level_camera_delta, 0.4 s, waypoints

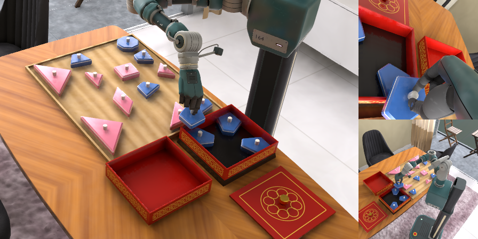R 142 1041 1282, 0 100 1, 20 1 -98, 3, tips 15 34 124, 16 58 126, 7 45 63, -10 43 56, -22 42 51. Base. Camera 1909, 6 65 76, 100 -9 0

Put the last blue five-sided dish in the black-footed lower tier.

R599499372499502500497t502508498i501492497m500499500r500500500l500500500 B500500500
